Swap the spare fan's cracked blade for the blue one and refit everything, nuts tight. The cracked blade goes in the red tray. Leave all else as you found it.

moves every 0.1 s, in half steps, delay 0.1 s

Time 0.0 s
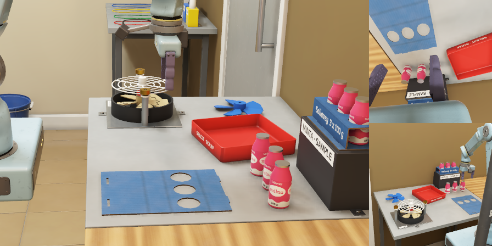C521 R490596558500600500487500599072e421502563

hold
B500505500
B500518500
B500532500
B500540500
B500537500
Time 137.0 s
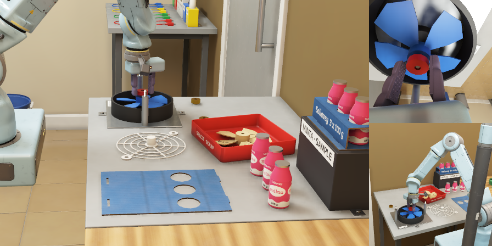C521 R470635653500600500418500443039e449522605

R512500496502422501500e526516469
R508500496500464500500e513508488
hold
hold
R498502499500502500474
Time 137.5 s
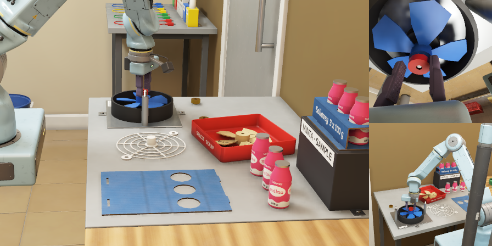C521 R473635652500600500462500408039e454525599

hold
hold
hold
hold
R499500496499500502500
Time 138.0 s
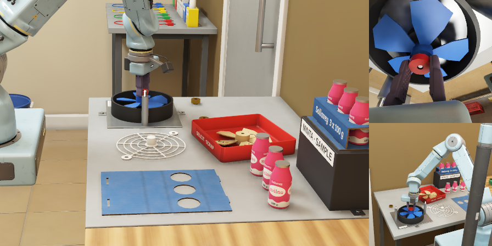C521 R473635652501600500461500408029e454525600

hold
R496500499499530502500
R492500504499574502500
R491500507499604502500
R492500510499612502500
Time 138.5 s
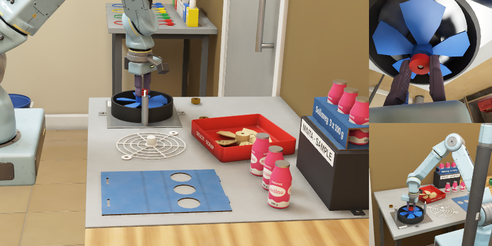C521 R472635653500600500439500421029e452524602

R493500512499614502500
R497500514499616502500
R501500515499614502500
R503502514497616501500
R507502515499618502500
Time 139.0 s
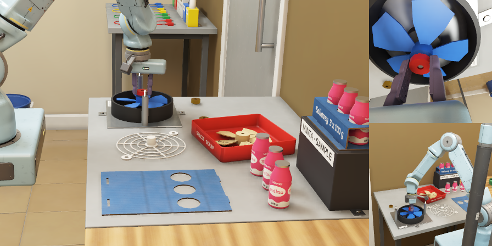C521 R470635656500600501401500516028e445520612

R510502512499616502500
R513502511499614502500
R514502507499616502500
R517502506499614502500
R516502502499612502500
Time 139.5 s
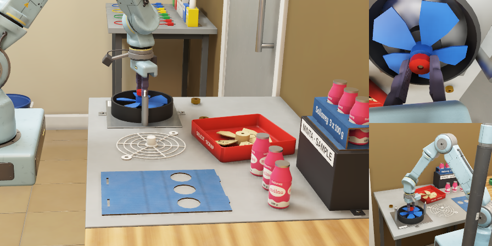C521 R473635659501600500470500595028e438520622

R518502498499614502500
R517502495499616502500
R516502491499616502500
R512502490499614502500
R510502489499602502500
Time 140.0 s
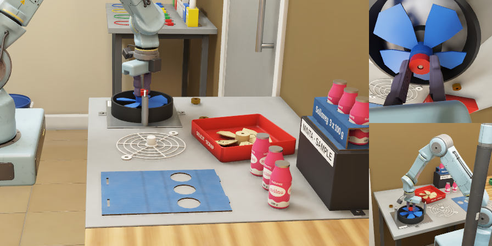C521 R477635658500600500577500563028e431522632

R509502488499586502500
R505502491499564502500
R505502493499546502500
R504502495499528502500
R503502497499512502500
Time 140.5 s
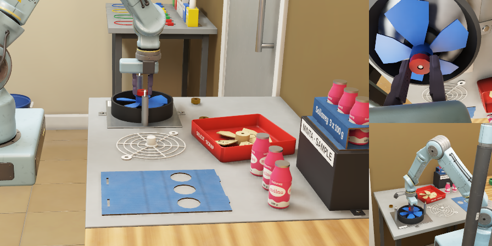C521 R478635656500600501600500503029e428523636

hold
hold
R503502497499520502500
R503502492499538502500
R503502492499544502500
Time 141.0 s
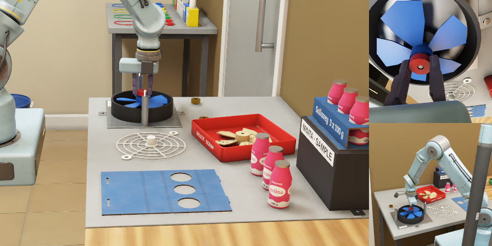C521 R478635655500600501599500489029e427523637

R500502494499540502500
R500502494497538501500
R500502494497534501500
R501502496499522502500
hold
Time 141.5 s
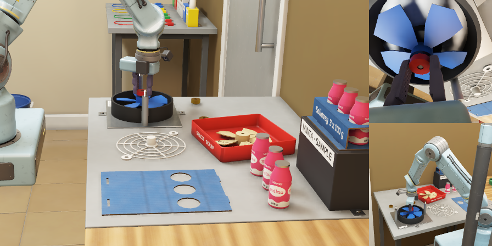C521 R477635654500600500591500458029e424524640

hold
R500500500500500500500
hold
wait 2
R500500500500500500510
hold
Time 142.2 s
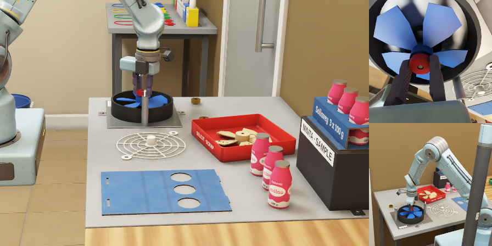C521 R477635654500600500590500457031e424524640

hold
R500500500
R503494499
R505478498
R509460488500490500500
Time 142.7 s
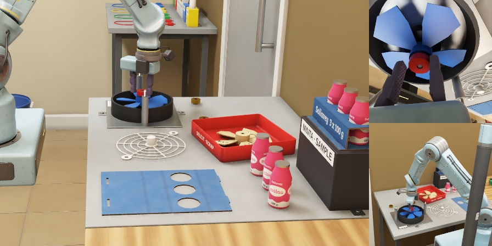C521 R478633654500600500590500457039e424523639

R511440470500468500500
R510436448500452500500
R512450426500444500500
R515472412500442500500
R515486405500442500500
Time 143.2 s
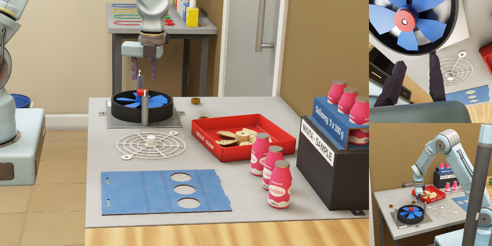C521 R481620638500600500600500499039e424513623

R511494404500442500500
R512502402500442500500
R511512404500442500500
R509524405500440500500
R508538414500442500500
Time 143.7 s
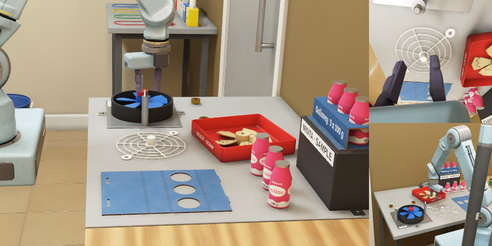C521 R484622612500600501586500552039e430509606

R505558427500444500500
R502570448500448500500
R499564472500458500500
R497548490498470499500
R499526497
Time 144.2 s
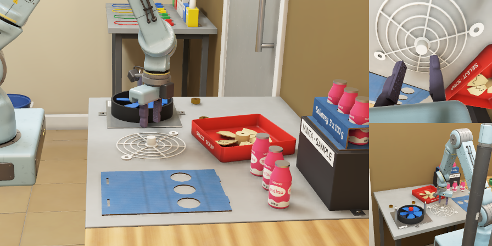C521 R484638600500600500556500583039e444516598

hold
hold
hold
R498516499500500500500
R497532497
R499536497
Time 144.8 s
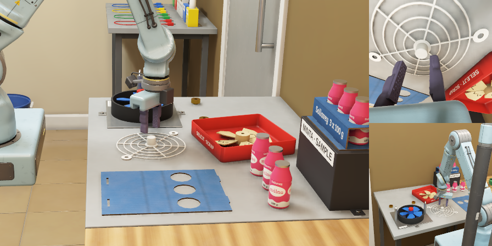C521 R484641600500600500555500584039e447518598

R499530497
R499522497
R498516495
hold
R500502500
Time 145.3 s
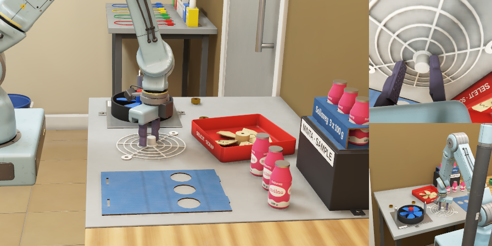C521 R483647599500600500555500584039e451521598

hold
R500500500
R500500500500498500476
hold
R500500500
hold
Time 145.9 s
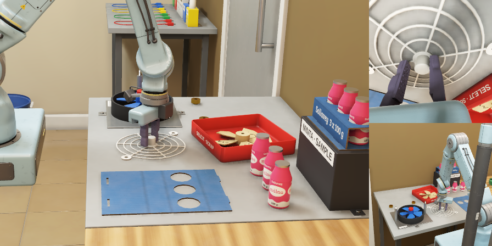C521 R483647599500600500554500584022e451522598

hold
hold
R500496500
R500474500500496500490
R500446500500492500500
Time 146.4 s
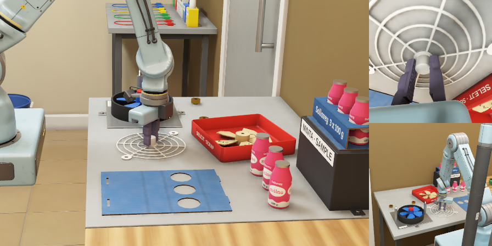C521 R483647599500600500554500584021e450520598

R498418499500486500500
R497404503500480500500
R496402516500476500500
R495408532500476500500
R490430558500478500500
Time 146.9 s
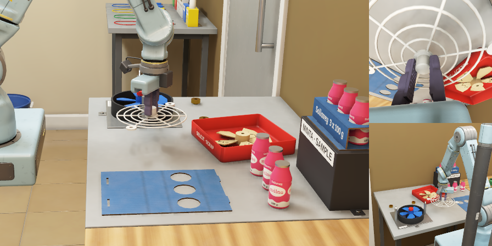C521 R483623601500600500539500592020e431507595

R485452582500478500500
R484472596500476500500
R483486600500476500500
R483494605500476500500
R482500602500478500500
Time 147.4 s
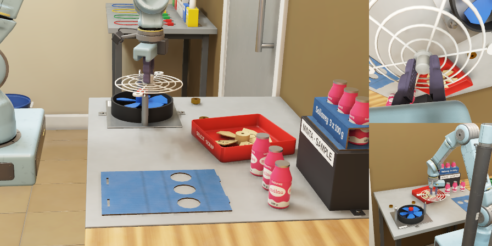C521 R479614622500600500520500598020e425506601

R484502603502478501500
R482500602502476501500
R483504600500476500500
R484512590500478500500
R489528560500482500500
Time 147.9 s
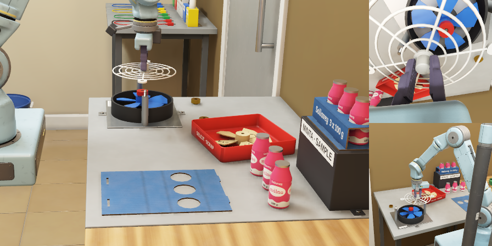C521 R474614653500600500496500600020e427511615

R496540524502488501500
R498528506502494501500
R500510500500498500500
hold
hold
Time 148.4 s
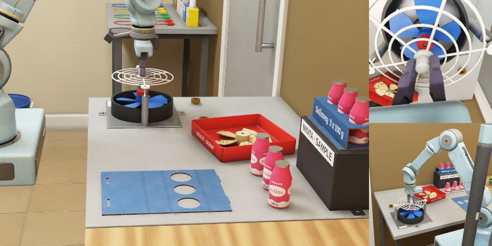C521 R473621658500600500488500599020e430514619

hold
hold
R501502498
R498506499500498500500
R498508499
R500508500
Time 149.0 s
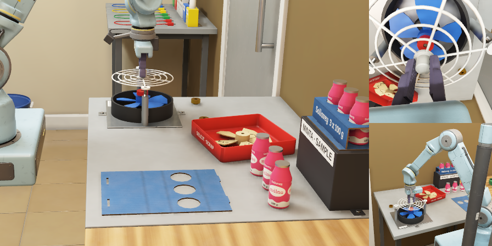C521 R473622658500600500487500599020e430514619

R500508500
R500510500
R500510500
R500508500
R500508500
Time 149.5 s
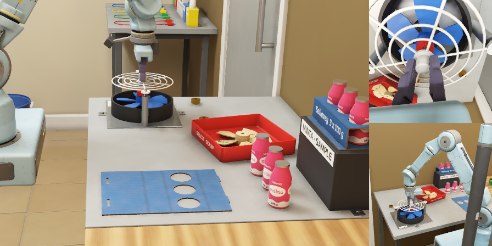C521 R473624658500600500487500599020e431515620

R500508500
R500510500
R500510500
R500508500
R500504500
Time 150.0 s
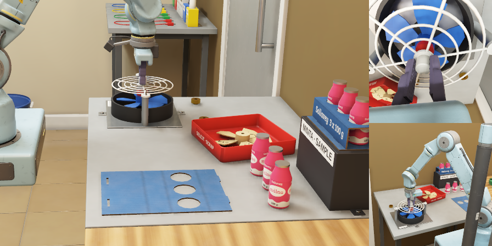C521 R473627658500600500487500599020e432516621

hold
hold
R500500500
hold
hold
hold
R500500500500500500515
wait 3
